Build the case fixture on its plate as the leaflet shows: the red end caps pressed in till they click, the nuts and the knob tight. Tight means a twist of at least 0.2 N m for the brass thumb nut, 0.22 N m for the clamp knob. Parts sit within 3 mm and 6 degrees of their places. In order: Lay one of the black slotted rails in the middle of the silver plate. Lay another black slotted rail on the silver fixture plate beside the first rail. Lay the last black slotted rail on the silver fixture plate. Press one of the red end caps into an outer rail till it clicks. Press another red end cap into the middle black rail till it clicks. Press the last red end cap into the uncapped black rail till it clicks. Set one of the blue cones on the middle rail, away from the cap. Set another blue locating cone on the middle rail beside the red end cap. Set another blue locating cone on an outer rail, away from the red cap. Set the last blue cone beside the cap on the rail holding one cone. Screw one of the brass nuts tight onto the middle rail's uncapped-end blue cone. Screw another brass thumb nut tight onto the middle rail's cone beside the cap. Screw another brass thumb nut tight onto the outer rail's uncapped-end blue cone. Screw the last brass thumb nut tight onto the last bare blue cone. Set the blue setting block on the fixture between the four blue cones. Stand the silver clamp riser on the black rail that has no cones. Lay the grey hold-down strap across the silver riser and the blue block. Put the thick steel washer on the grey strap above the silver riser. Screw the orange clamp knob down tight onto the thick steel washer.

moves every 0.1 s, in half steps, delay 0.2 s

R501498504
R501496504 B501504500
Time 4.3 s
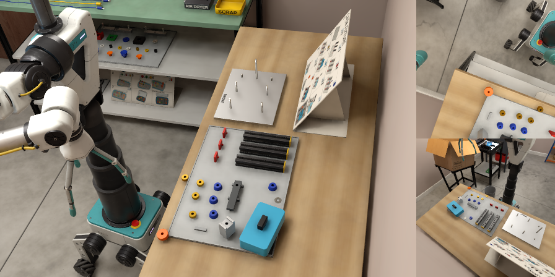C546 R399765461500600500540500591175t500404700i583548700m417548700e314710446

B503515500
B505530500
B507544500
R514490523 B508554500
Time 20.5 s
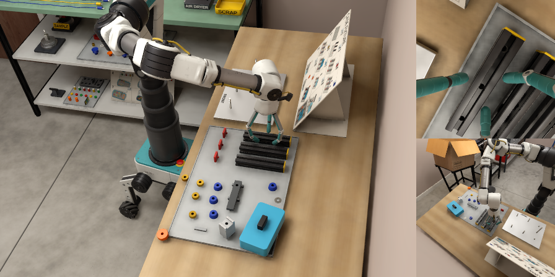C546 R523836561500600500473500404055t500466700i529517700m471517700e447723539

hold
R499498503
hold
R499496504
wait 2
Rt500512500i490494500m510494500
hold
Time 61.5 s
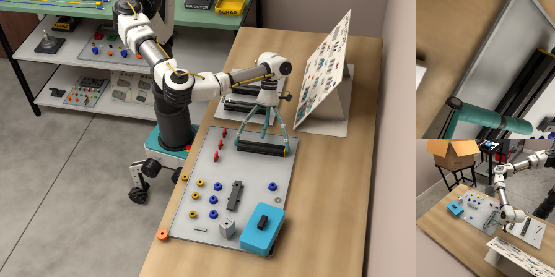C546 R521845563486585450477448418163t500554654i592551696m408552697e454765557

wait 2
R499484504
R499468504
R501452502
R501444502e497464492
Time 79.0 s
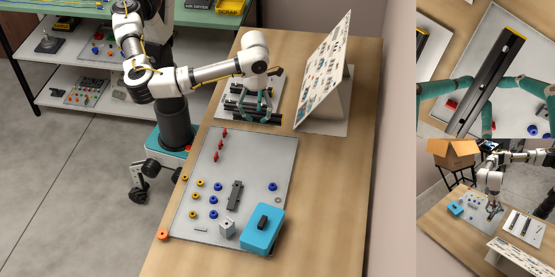C546 R516806562500600500474500403034t500475700i519513700m481513699e429749546

R503498637
R503496637
R501496637
R503496637
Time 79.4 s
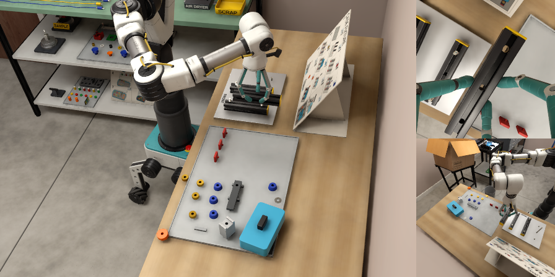C546 R516805585500600499474499403034t500475700i519513700m481513699e436748548

R503498637502502499500
R503496637
R503496637
R503496637
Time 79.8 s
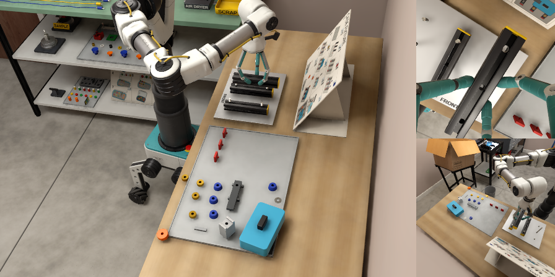C546 R517805609500600500473500404034t500475700i519513700m481513699e449748553

R502498633e577496551
R500498623e572492553
R500496597
R501498570
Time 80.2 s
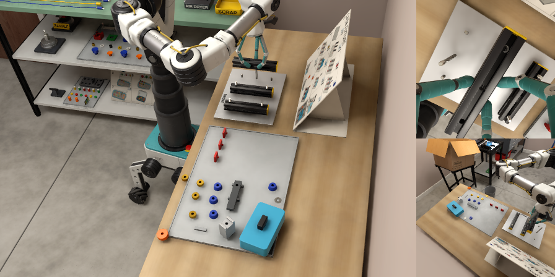C546 R518805633500600500473500404034t500475700i519513700m481513699e464748562

R501498538
R500498517
hold
hold
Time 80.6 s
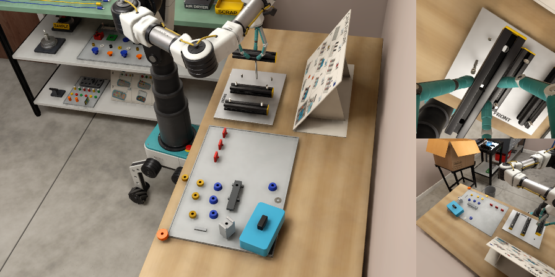C546 R518805644500600500473500404034t500475700i519513700m481513699e472747569

hold
R500500506502500499500
R501502510
R502504512503502497500
R503504514503502497500
